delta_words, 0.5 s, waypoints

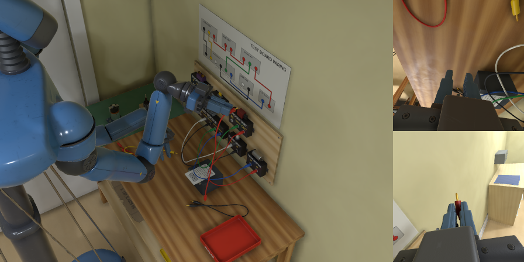R 101 830 1000, 90 17 -41, -41 0 -91, 10. L -135 1319 1263, 16 95 -28, 87 0 49, 22. Base. Camera 1437, 0 68 73, 100 0 0

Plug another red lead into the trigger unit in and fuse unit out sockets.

R left 44 down 50 near 17 tipaway 0 close 10 L right 20 down 2 near 82 tipnear 15 ccw 8 tipright 10 B500500500
